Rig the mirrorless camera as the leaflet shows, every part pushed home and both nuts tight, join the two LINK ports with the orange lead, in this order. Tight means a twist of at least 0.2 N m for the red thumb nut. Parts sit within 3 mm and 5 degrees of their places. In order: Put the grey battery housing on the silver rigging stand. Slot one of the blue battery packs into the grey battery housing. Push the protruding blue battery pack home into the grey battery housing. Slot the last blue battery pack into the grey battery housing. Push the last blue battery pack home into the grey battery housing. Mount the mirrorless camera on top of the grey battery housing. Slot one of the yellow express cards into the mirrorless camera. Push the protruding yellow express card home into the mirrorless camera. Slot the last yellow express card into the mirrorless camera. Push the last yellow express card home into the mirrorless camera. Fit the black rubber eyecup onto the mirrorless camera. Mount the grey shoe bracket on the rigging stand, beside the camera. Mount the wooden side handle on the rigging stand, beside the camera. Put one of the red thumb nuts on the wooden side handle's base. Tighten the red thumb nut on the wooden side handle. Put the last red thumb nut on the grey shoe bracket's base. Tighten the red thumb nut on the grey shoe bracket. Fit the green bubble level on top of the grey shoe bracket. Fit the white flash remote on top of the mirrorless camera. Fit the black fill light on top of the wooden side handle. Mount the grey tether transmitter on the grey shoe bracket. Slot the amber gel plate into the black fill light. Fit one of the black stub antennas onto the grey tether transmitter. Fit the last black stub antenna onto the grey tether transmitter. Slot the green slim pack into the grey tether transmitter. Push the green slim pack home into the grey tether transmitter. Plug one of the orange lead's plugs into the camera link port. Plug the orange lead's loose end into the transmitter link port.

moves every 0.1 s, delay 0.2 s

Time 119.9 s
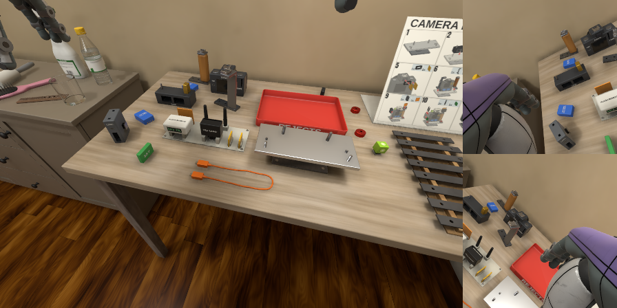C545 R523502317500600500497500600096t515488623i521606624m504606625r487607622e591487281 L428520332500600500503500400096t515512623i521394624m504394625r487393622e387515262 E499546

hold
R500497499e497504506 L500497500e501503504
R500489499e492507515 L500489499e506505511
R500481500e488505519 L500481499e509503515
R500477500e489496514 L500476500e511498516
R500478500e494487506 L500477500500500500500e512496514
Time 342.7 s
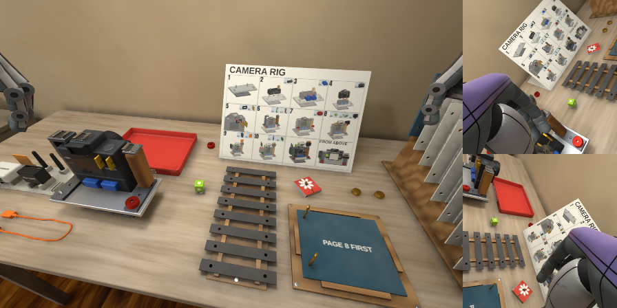C539 R569526303500600500434500576022t515521624i515572625m506543574r490540566e627518239 L432526301500600500437500422014t515468624i523439626m507438625r490460566e377519236 E500540

Lt500501501i500498501
Lt500509502i500488502m499506496
Lt500524503i498473503m498518478
Lt500536500i496463499m499518461
Lt501535497i493468496m500509462
Li494482495m501501473
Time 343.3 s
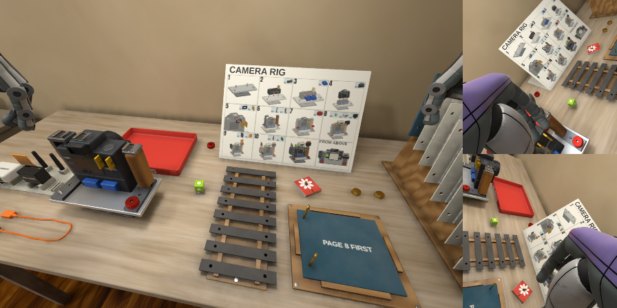C539 R569526303500600500434500576022t515521624i515572625m506543574r490540566e627518239 L432526301500600500437500422033t514483627i523419629m505452611r490460566e377519236 E500540

Li495493497m501501489
Lm501501494
Li499497499m500500497
L502502505500499500500t500496501i500505500
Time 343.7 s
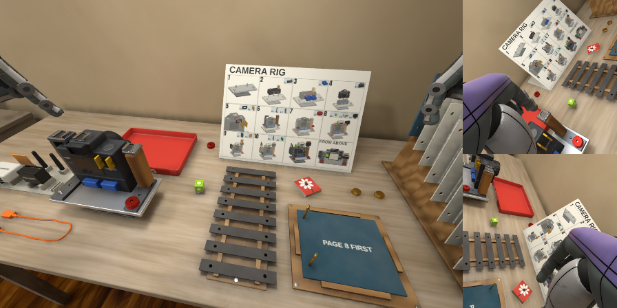C539 R569526303500600500434500576022t515521624i515572625m506543574r490540566e627518239 L432526301500600500437500422069t515511623i516398625m506457577r490460566e377519236 E500540

L507507515500495500500t500490501i500510500m500499499
L512513528501491500500t500487501i500513501
L518518540501488500500t500487500i500512500
L521520547501486500500t500489500i500513500
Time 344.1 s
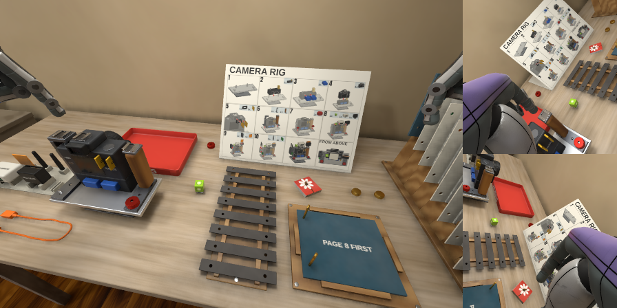C539 R569526303500600500434500576022t515521624i515572625m506543574r490540566e627518240 L434528305500600500440500420059t515505624i515406625m506457574r490460566e378518240 E500540

L522522550501485500500t500488500i500511500
L521521549502485500500t500487500i500506500e515492535
L522522549502485500500t500490500i500505500
L522521549502485500500t499500500
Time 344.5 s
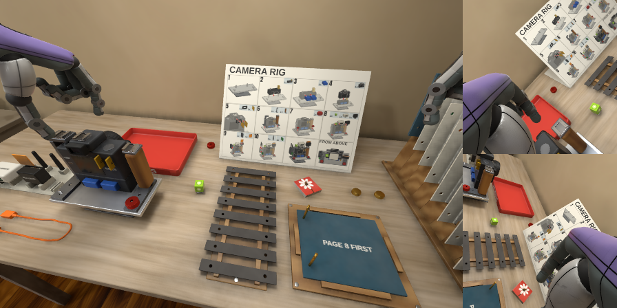C539 R569526303500600500434501576022t515521624i515572625m506543574r490540566e627518239 L442537324500600500457500410037t515490625i515420625m506456574r490460566e383515254 E500540

L522522550502485500500t500495499i501510499m500500498r500500499
L522522550502484500500t500499500i500502500m499500500r500500501
L522522549503484500500t500494499i500505499m500500499r500500499e532497538
L522524548503485500500t500499500i499497500m500500501r500500501
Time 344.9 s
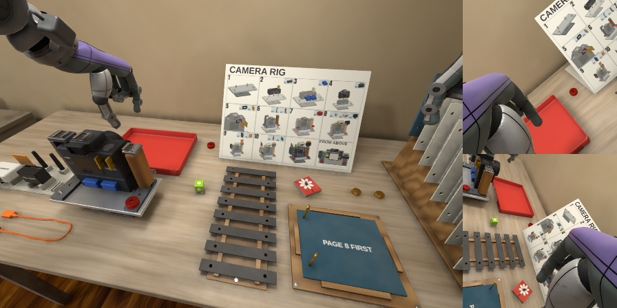C539 R569526303500600500434501576022t515521624i515572625m506543574r490540566e627518239 L450545344499600502477502403026t515483624i516427625m506456573r490460565e393514271 E500540

L523525547502485500500
L525529545502485500500t500501501
L527532541502485500500
L528537536502485500500t500501500
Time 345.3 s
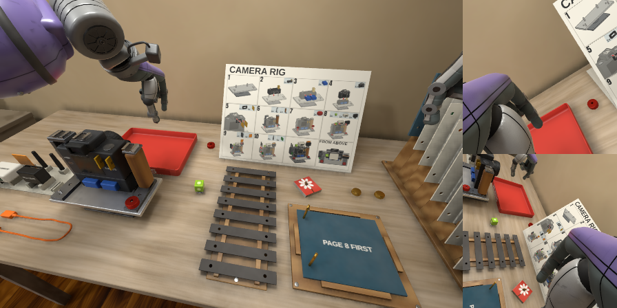C539 R569526303500600500434501576022t515521624i515572625m506543574r490540566e627518240 L460555364499600503499503400025t515481624i515426625m506456574r490460566e408516286 E500540

L528539531502486500500e545514524
L529541528502487500500
L530542528502487500500
L528542525502488500500
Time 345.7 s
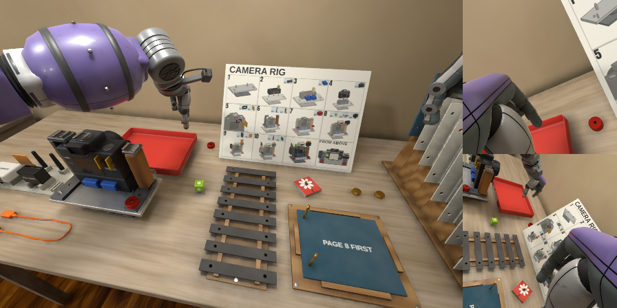C539 R569526303500600500434501576022t515521624i515572625m506543574r490540566e627518239 L471571379498600505519505402026t515482624i515425625m506456574r490460566e428522297 E500540

L523541520502490500500
L516536514502493500500
L507526507
L502515502
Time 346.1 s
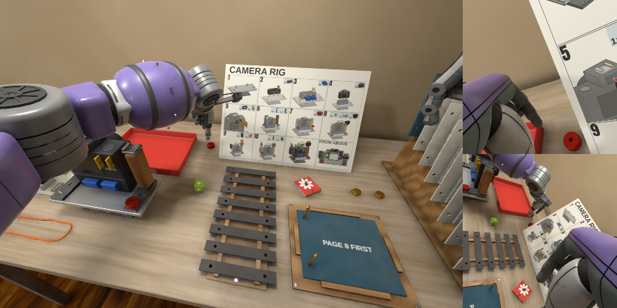C539 R569526303500600500434501576022t515521624i515572625m506543574r490540566e627518239 L481588388497600506534506406026t515482624i515425625m506456574r490460566e447533301 E500540

hold
L500502500
hold
hold
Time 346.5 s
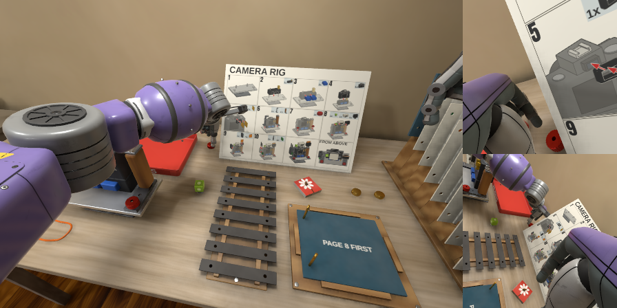C539 R569526303500600500434500576022t515521624i515572625m506543574r490540566e627518239 L482593389497600507535507407026t515482624i515425625m506456574r490460566e449535302 E500540

L499503504
L499506508
L499510509
L499513508
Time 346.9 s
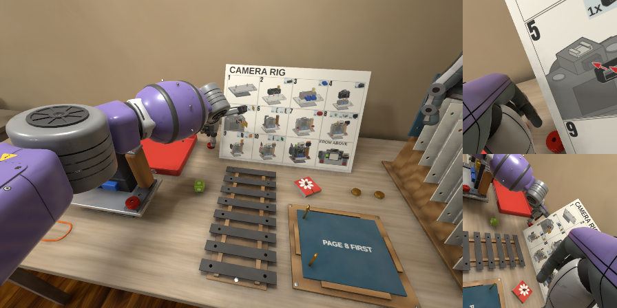C539 R569526303500600500434500576022t515521624i515572625m506543574r490540566e627518239 L482595391497600507535507407026t515482624i515425625m506456574r490460566e451536302 E500540

L498514506
L499513503
L500510501
L500507500500499500500
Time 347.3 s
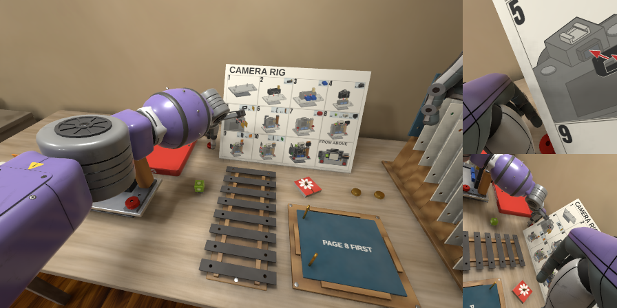C539 R569526303500600500434501576022t515521624i515572625m506543574r490540566e627518239 L481600393497600507535507407026t515482624i515425625m506456574r490460566e456540301 E500540

hold
L500501500500500500500
hold
hold
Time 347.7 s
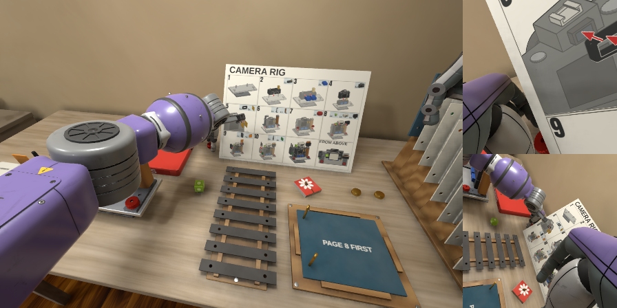C539 R569526303500600500434500576022t515521624i515572625m506543574r490540566e627518239 L482602393497600507536507407026t515482624i515425625m506456574r490460566e457541301 E500540

Lt500497500i500502500
Lt500495500i500504500
hold
Lt500496500i500504500
Lt500496500i500504500
hold
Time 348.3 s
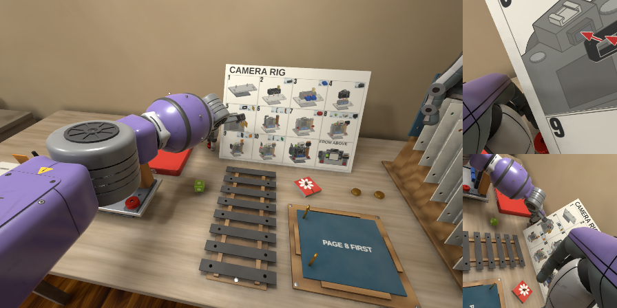C539 R569526303500600500434500576022t515521624i515572625m506543574r490540566e627518239 L482602393497600507536507407020t515477624i515429625m506456574r490460566e457541301 E500540

Lt500496500i500504500
Lt500496500i500504500
Lt500496500
Lt500498500i500502500
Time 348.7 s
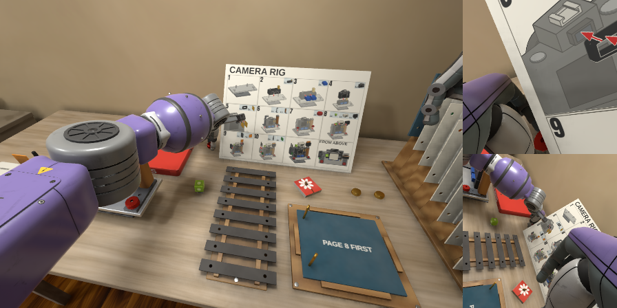C539 R569526303500600500434500576022t515521624i515572625m506543574r490540566e627518239 L481602393497600507536507407014t515473624i515432625m506456574r490460566e457541301 E500540

Lt501492498i501509498m500500498r500500498
Lt501485495i502516495m500500497r500500497
Lt501483494i502518494m500500497
Lt501482495i503518495m500500497r500500497
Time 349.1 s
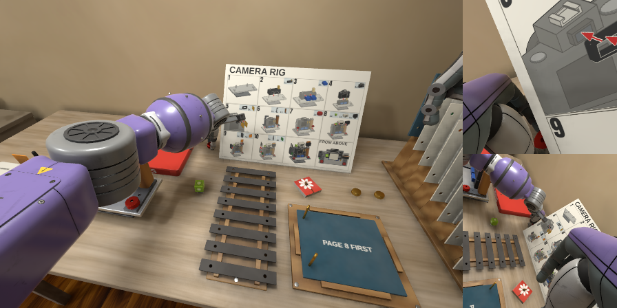C539 R569526303500600500434500576022t515521624i515572625m506543574r490540566e627518239 L481602393497600507536507407012t515472624i515434625m506456572r490460565e457541301 E500540

Li503517495m500500497r500500497
Lm500500497
Lm500500497r500500497
L500499500
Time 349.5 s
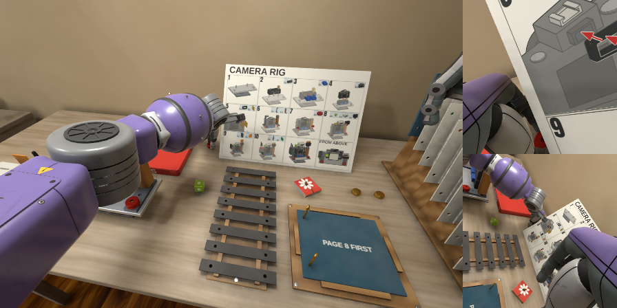C539 R569526303500600500434500576022t515521624i515572625m506543574r490540566e627518239 L481602393497600507536507407011t515471624i516434625m506456569r490460561e457541301 E500540

L500493500m500500497r500499497
L500484499
L495474492m500500497r500499498e475480503
L489467483
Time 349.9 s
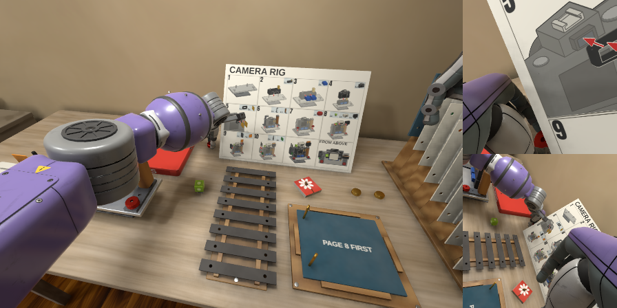C539 R569526303500600500434500576022t515521624i515572625m506543574r490540566e627518239 L481599393497600507536507407011t515471624i516434625m506456565r490459558e455539301 E500540

L480465471499499500500m500499498r500499498
L477465464
L475465461
L475465461500499500500e452476484
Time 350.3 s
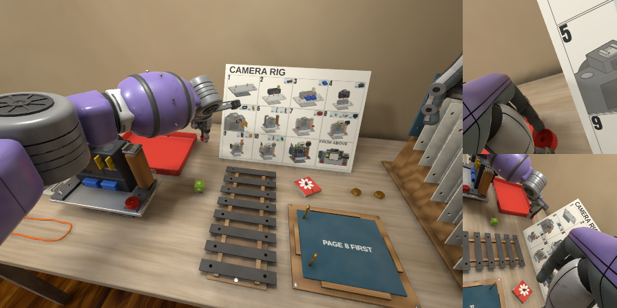C539 R569526303500600500434500576022t515521624i515572625m506543574r490540566e627518239 L475585383497600507536507407011t515471624i516434625m506455563r490458556e435529300 E500540

L475466461e456477481
L475466460499499500500e460478479
L475466461
L475466461
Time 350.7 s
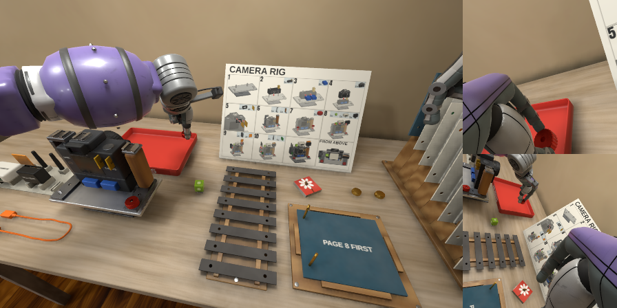C539 R569526303500600500434500576022t515521624i515572625m506543574r490540566e627518239 L465571366497600508537508408011t515471624i516434625m506455563r490458556e416520292 E500540

L474465460499499500500
L474466461
L474465461499499500500e471485470
L475466461
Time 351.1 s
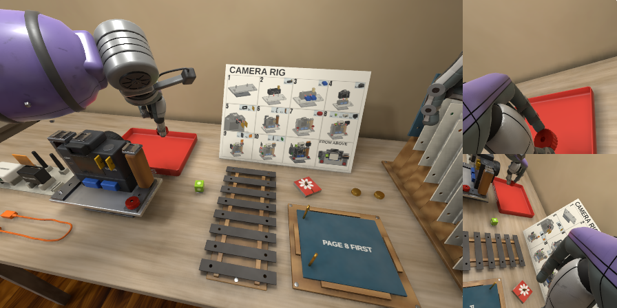C539 R569526303500600500434500576022t515521624i515572625m506543574r490540566e627518239 L455557350497600508538508408011t515471624i516434625m506455563r490458556e402514281 E500540

L475465460499499500500
L475466461
L473466460499499500500
L471469461
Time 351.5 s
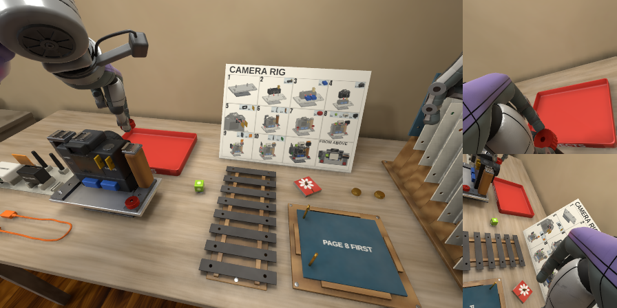C539 R569526303500600500434500576022t515521624i515572625m506543574r490540566e627518239 L445543334498600507539508408011t515471624i516434625m506455563r490458556e392510268 E500540

L466483465498499500500
L460499469
L458520480499499500500
L460535491
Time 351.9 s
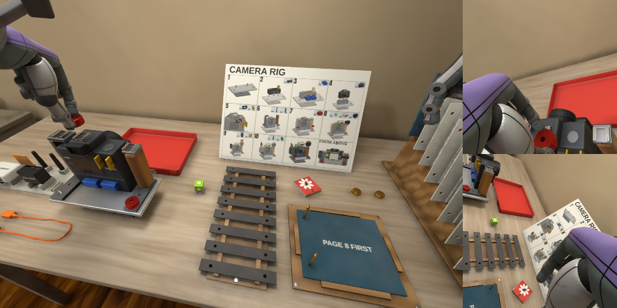C539 R569526303500600500434500576022t515521624i515572625m506543574r490540566e627518239 L431536319498600506540507409011t515471624i516434625m506455563r490458556e383513252 E500540

L464544499499499500500
L467546502
L467547502500499500500
L466547502
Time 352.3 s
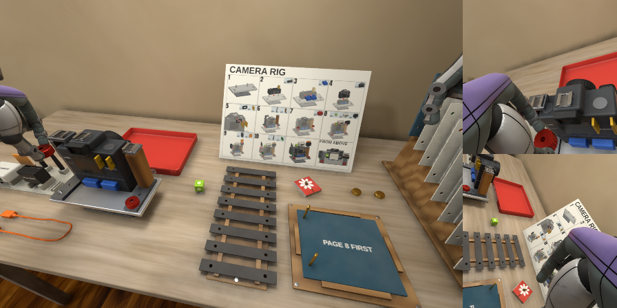C539 R569526303500600500434500576022t515521624i515572625m506543574r490540566e627518239 L416552317498600505541506409011t515471624i516434625m506455563r490458556e377523237 E500540

L466546502
L468545503500499500500
L477538510
L488530518
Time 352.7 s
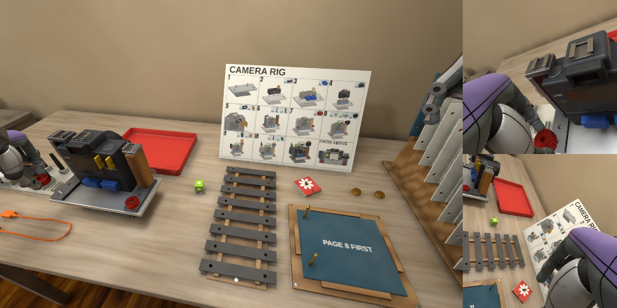C539 R569526303500600500434500576022t515521624i515572625m506543574r490540566e627518239 L402571318498600505542505410011t515471624i516434625m506455563r490458556e376528226 E500540

L496520520
L501510515
L502504508
hold
